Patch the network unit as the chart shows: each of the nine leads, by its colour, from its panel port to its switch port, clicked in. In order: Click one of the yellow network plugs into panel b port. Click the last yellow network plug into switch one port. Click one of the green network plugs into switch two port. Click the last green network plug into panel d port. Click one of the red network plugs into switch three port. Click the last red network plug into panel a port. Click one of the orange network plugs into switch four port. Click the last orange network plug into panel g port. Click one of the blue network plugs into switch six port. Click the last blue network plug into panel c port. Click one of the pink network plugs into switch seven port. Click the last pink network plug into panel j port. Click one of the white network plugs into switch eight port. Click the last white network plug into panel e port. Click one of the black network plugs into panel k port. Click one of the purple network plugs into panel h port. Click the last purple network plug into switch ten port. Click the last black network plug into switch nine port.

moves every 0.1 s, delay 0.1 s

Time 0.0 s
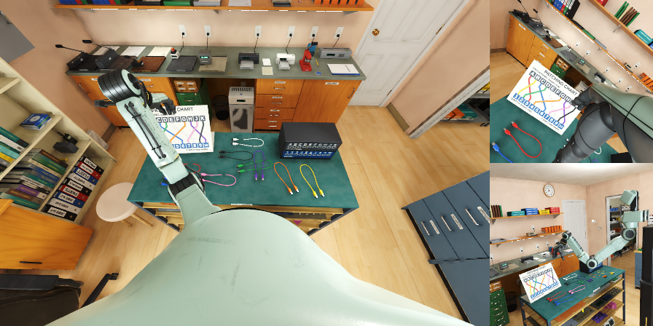C556 R413618382500600500496500600115t519487648i527625649m505626650r484626645e451628309 E498556

hold
Rm500498500
Ri497500500m500477498r500488501
Ri495500500m501448482r500451492
Ri493500499m502437455r502430465
Rm502456450r503442438
Rm502482466r503475446
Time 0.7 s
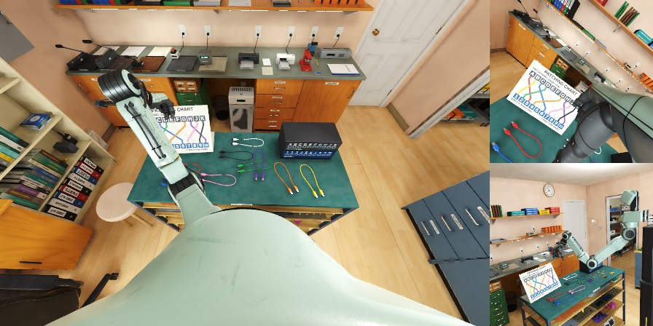C556 R413618382500600500496500600091t519487648i522623649m506571628r483574634e451628309 E498556

Rr501496472
Rm500498492r500500492
Ri500501500m500499495
R505502499t500503501i500497500
R512506498500499500500t500507501i500493500m500500499
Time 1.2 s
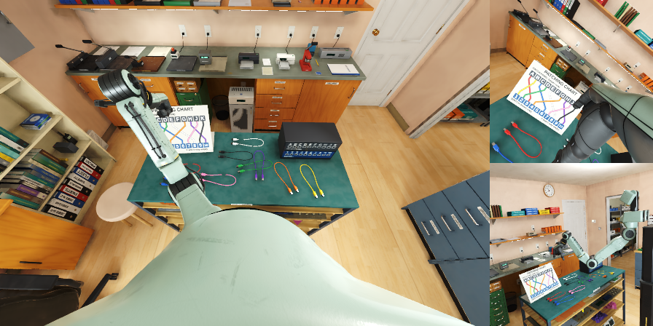C556 R413618382500600500496500600080t520487647i520621650m508552591r487548580e451628309 E498556

R521511497501499500500t500510501i500491500
R529515495501498500500t500511500i500491500
R537518493501498500500t500510500i500490500
R543520491500498500500t500510500i500490500
R546521489500497499500t500510500i500490500
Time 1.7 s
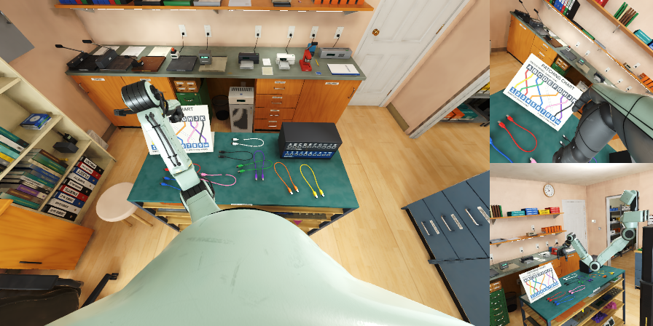C556 R426624380500600502494498600059t520501649i520607650m508552590r487548580e460637306 E498556

R548521488500497499500t500511500i500490500
R548520487500498499500t500511500i500489500
R548518486499498499500t500510500i500489500
R548518485499498499500t500510500i500489500
R547517484499498499500t499510500i500489500
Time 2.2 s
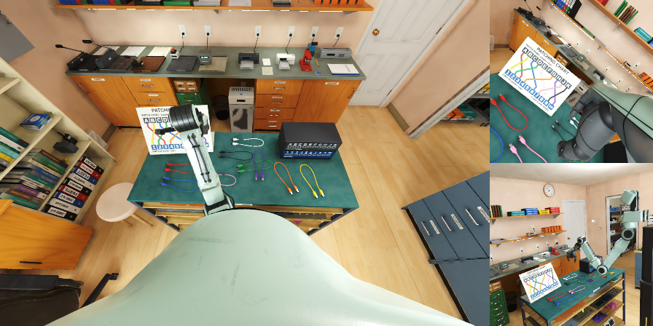C556 R452635373500600503489497599034t520518649i520590650m508552590r487548580e478650297 E498556

R547516483499498499500t500510500i501489500
R548516482499498498500t500510500i500495500
R547515481498498498500
R547514481498498498500t500508498i501490498m500500498r500500498
R547514481498499497500t500501500i500498500m500501500r500501500
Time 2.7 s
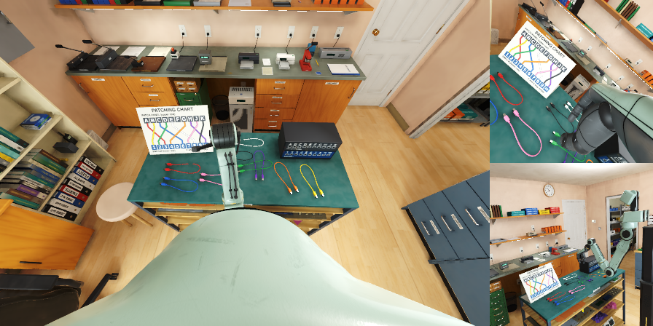C556 R479644363502600502484499599014t520532649i520578650m508552590r487548580e493658285 E498556

R546514479498499497500t500502500
R546514478498498498500t501506499i501495499m500500499r500500499
R546513478498498498500t502517495i503483494m500500496r500500496
R546513479498499497500t500499500i500501500m500500501r500499500
R546513479498499497500t499494502i498509502m500500502r500500502
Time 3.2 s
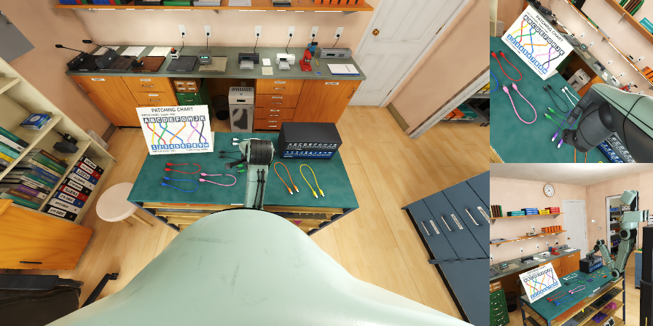C556 R505652351506600499481502598000t521542647i522567648m508553587r487549578e503662272 E498556

R546513478498499497500
R546513478498498497500
R546514478497498497500
R546514478497499497500
R546514478498499497500
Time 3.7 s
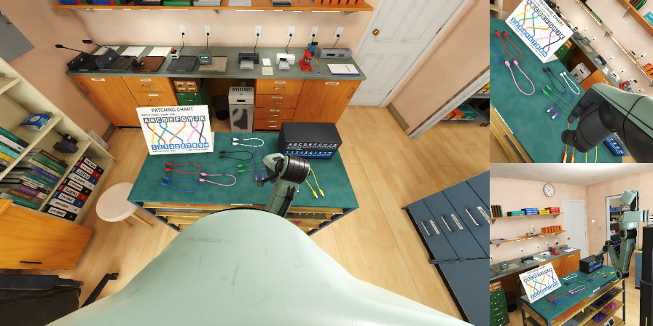C556 R531659339510599496478506597008t520536649i521575650m508553589r487549580e509664263 E498556

R546513478498499497500
R546513478498499497500
R546514478498499497500
R546514478498499498500
R546514478498499498500
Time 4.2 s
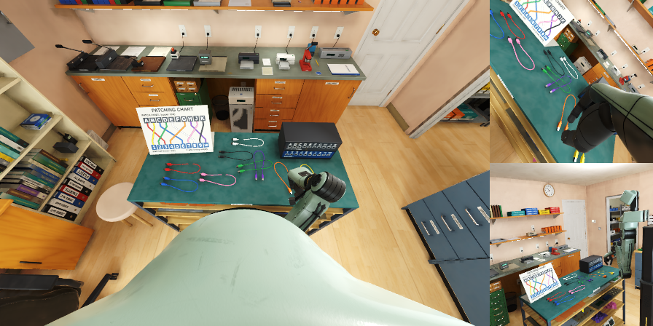C556 R557667326514599494476509597008t520536649i521575650m508553589r487549580e513664259 E498556

R546513477498499498500
R545513476499499498500
R545513476499499497500
R545513476499499497500
R545513475499499498500
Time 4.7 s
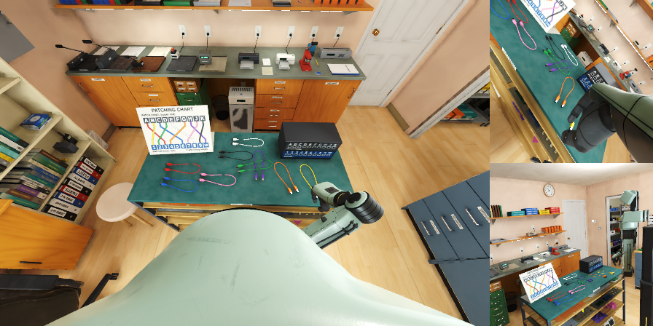C556 R582675313516598493474511596008t520536649i521575650m508553589r487549580e522663257 E498556

R545512474499499498500
R544512474499499498500
R544512474499499498500
R544511474499499498500
R544511473500499498500
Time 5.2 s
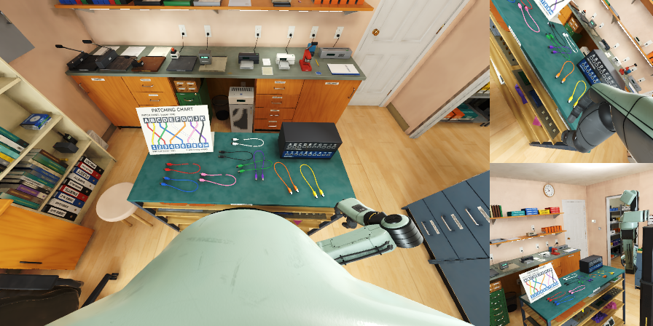C556 R607682298519598493472512595008t520536649i521575650m508553589r487549580e535659255 E498556

R544511472500498498500
R544511471
R543510472499499497500
R542509472
R538508475500499498500
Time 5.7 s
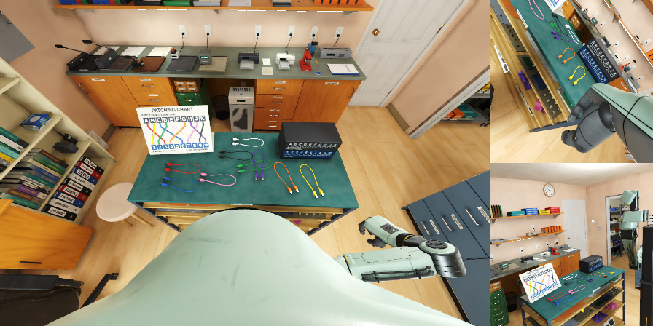C556 R631688282521598494469512594008t520536649i521575650m508553589r487549580e551651251 E498556

R532506478500499498500
R525505483
R518503488500499498500
R510502493
R504500498499500498500
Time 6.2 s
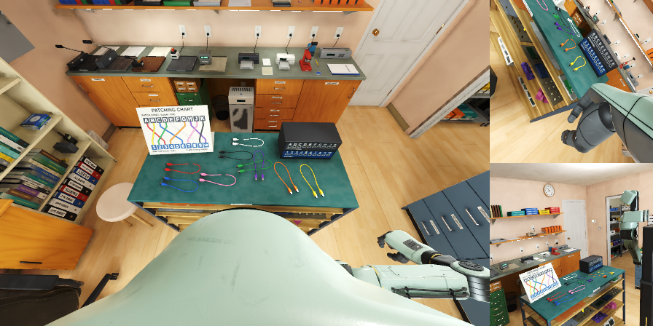C556 R647692271523597495468513594008t520536649i521575650m508553589r487549580e564643246 E498556

hold
hold
hold
R500497500
R500490500e500491500
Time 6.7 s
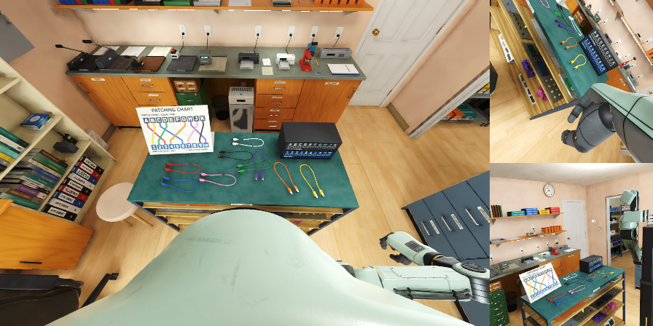C556 R649692270525597494468514594008t520536649i521575650m508553589r487549580e564643246 E498556

R500482500e500482500
R500477500e501478500
R499477500e501479500
R499479500e500479500
R500487500e500481500
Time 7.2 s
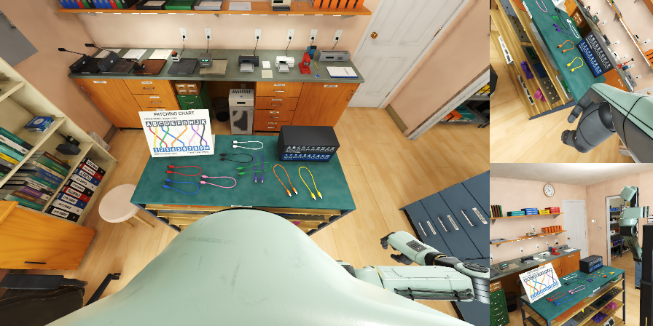C556 R649691270525597494468514594008t520536649i521575650m508553589r487549580e564642246 E498556

R500495500
hold
hold
hold
hold
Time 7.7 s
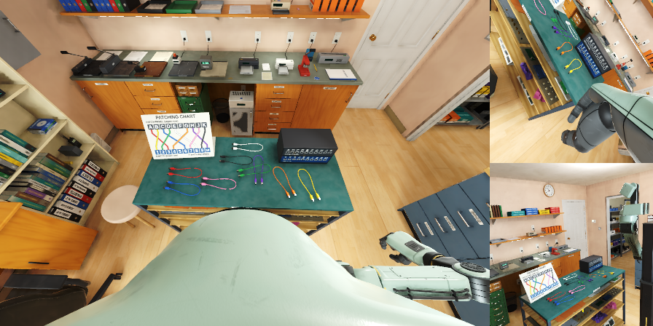C556 R649692270525597494468514594008t520536649i521575650m508553589r487549580e564643246 E498556

B500500502
B500500505
R500500500 B500500510
B500500515
B500500519
B500500524
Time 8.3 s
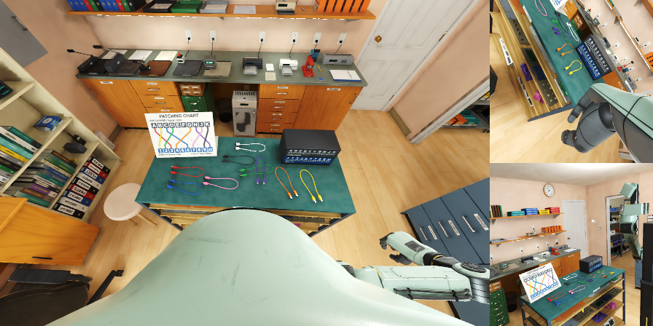C556 R649692270525597494468514594008t520536649i521575650m508553589r487549580e564643246 E498556

B500500528
R499500501 B500500532
B500500537
B500500541
B500500544
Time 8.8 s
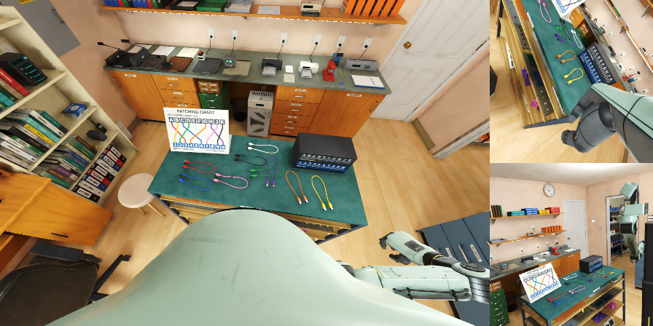C556 R649692271525597494468514594008t520536649i521575650m508553589r487549580e564643246 E498556

B500500547
B500500551
B500500554
B500500557
R500499501 B500500559
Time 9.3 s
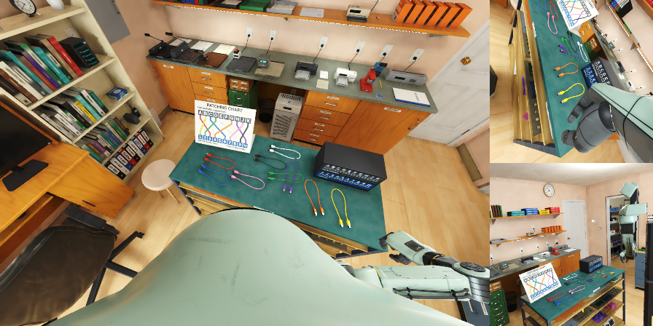C556 R649692271525597494468514594008t520536649i521575650m508553589r487549580e564643246 E498556

B500500562
B500500564
R499500500 B500500566
B500500567
B500500568
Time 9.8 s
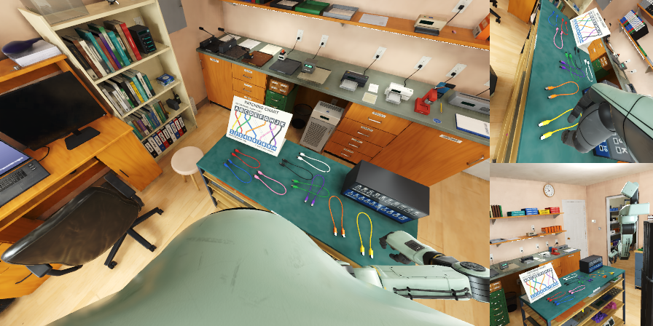C556 R649692271525597494468514594008t520536649i521575650m508553589r487549580e564643246 E498556

B500500569
B500500570
B500500570
B500500570
B500500570
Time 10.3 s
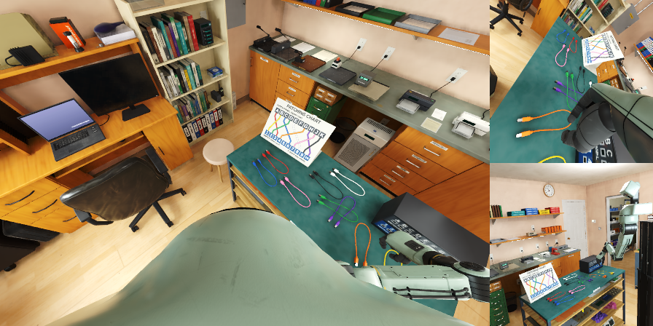C556 R648692271525597494468514594008t520536649i521575650m508553589r487549580e564643246 E498556

B500500569
B500500567
B500500566
B500500565
B500500563
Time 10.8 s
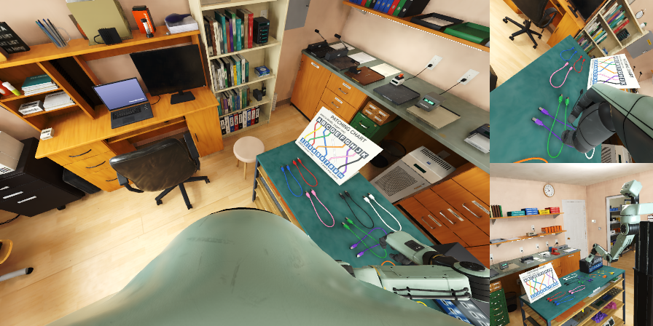C556 R648692271525597494468514594008t520536649i521575650m508553589r487549580e564643246 E498556

B500500561
B500500558
B500500555
B500500552
B500500549
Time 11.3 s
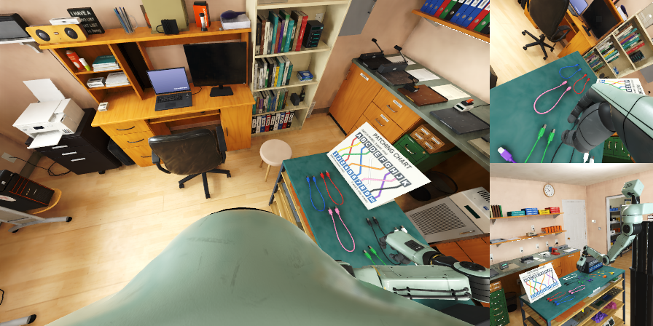C556 R648692271525597494468514594008t520536649i521575650m508553589r487549580e564643246 E498556

R500500499 B500500546
B500500542
B500500538
B500500534
B500500530
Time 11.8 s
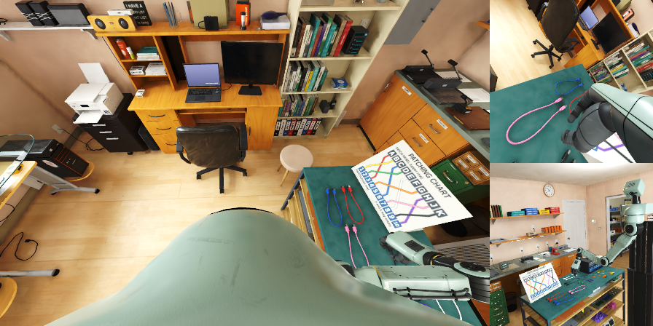C556 R649692270525597494468514594008t520536649i521575650m508553589r487549580e564643246 E498556

B500500526
B500500521
R500500499 B500500517
B500500512
B500500507
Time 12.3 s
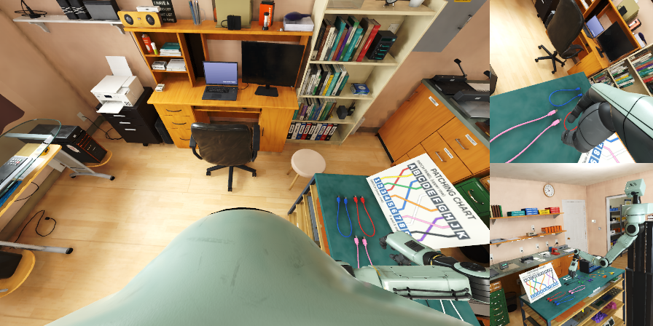C556 R649692270525597494468514594008t520536649i521575650m508553589r487549580e564643246 E498556

hold
B496500501
B489500500
B481500499
B473500499
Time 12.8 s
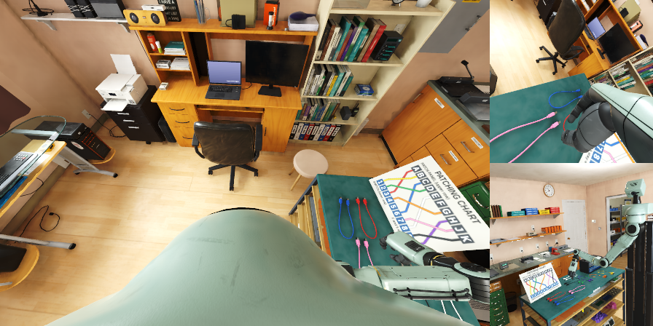C556 R649692270525597494468514594008t520536649i521575650m508553589r487549580e564643245 E498556

B466500500
B460500500
B454500500
B449500500
B445500500
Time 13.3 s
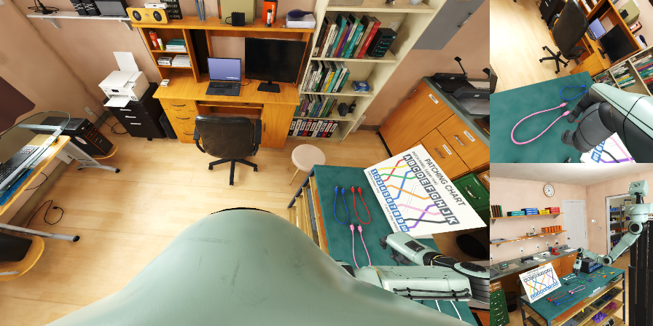C556 R649692270525597494468514594008t520536649i521575650m508553589r487549580e564643246 E498556

B442500500
B439500500
B439500500
B438500501
B439500501
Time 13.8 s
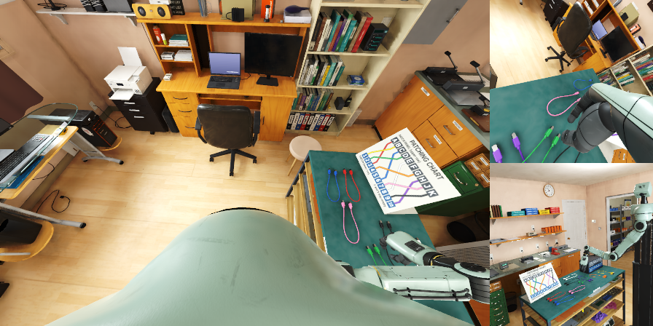C556 R649692270525597494468514594008t520536649i521575650m508553589r487549580e564643246 E498556

B441500500
B444500500
B447500500
B452500500
B458500500
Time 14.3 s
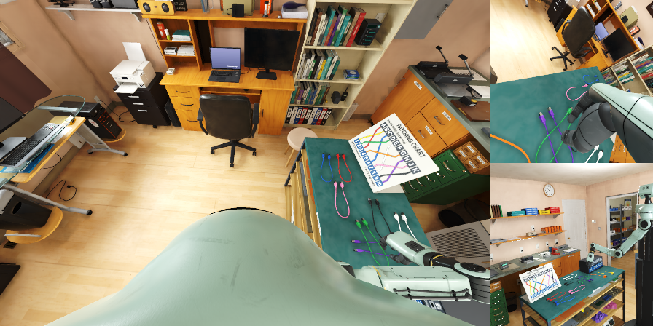C556 R649692271525597494468514594008t520536649i521575650m508553589r487549580e564643247 E498556

R500500501 B464500500
B471500500
B478500500
B486500500
B494500500
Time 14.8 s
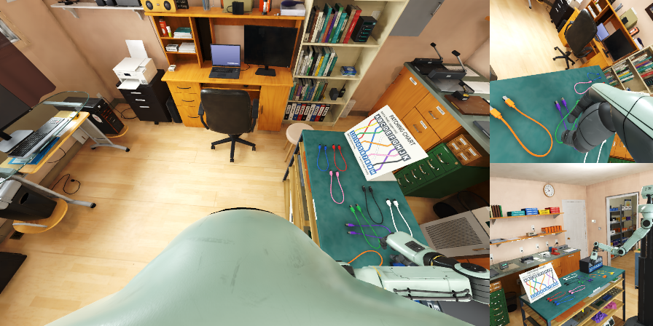C556 R649692271525597494468514594008t520536649i521575650m508553589r487549580e564643247 E498556

hold
hold
hold
hold
hold
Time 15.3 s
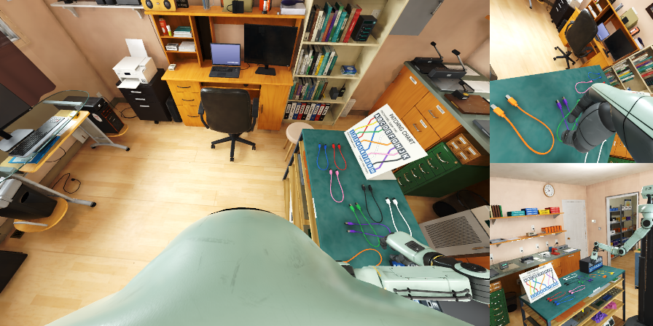C556 R649692270525597494468514594008t520536649i521575650m508553589r487549580e564643245 E498556

hold
hold
hold
E489499
E465498
